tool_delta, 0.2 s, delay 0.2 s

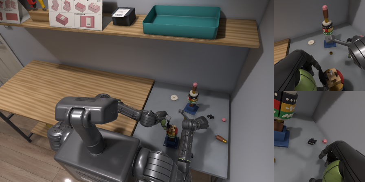R 300 1058 660, 8 97 23, 89 -17 42, 35, tips 15 12 124, 15 82 125, 6 44 74, -10 40 66, -21 39 60. L 84 929 598, 37 92 -11, -26 -1 -97, 28, tips 15 -15 124, 15 -74 126, 6 -43 73, -10 -40 65, -21 -39 58. Base. Camera 1889, -8 72 69, 99 11 0

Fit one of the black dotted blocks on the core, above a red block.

R500500500500500500499t500500500m500500500r500500499l500500500 L496500510500501500497t500498499i500501500m500500501r500500500l500500500 B500500500
